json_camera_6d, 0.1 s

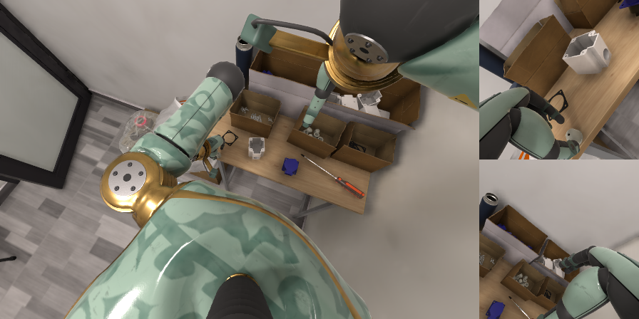R 123 -92 284, 0 36 93, 58 -76 29, 81, tips 13 -10 103, 18 89 104, 3 90 105. L -74 -25 691, 0 36 93, -51 80 -30, 17, tips 13 -19 104, 13 -60 105, 5 -37 63. Camera 666, 0 -36 -93
{"right": {"position": [0.123, -0.092, 0.284], "rotation": [-0.812, -0.544, 0.212, 0.584, -0.757, 0.293], "gripper": 0.081, "thumb": [0.013, -0.010, 0.103], "index": [0.018, 0.089, 0.104], "middle": [0.003, 0.090, 0.105]}, "left": {"position": [-0.074, -0.025, 0.691], "rotation": [0.858, 0.478, -0.187, -0.513, 0.802, -0.305], "gripper": 0.017, "thumb": [0.013, -0.019, 0.104], "index": [0.013, -0.060, 0.105], "middle": [0.005, -0.037, 0.063]}}

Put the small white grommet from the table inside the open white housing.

{"right": {"position": [0.123, -0.092, 0.284], "rotation": [-0.812, -0.544, 0.211, 0.584, -0.757, 0.292], "gripper": 0.081, "thumb": [0.013, -0.010, 0.103], "index": [0.018, 0.089, 0.104], "middle": [0.003, 0.090, 0.105]}, "left": {"position": [-0.074, -0.022, 0.702], "rotation": [0.858, 0.478, -0.187, -0.513, 0.802, -0.305], "gripper": 0.017, "thumb": [0.013, -0.019, 0.104], "index": [0.012, -0.060, 0.105], "middle": [0.005, -0.037, 0.062]}}
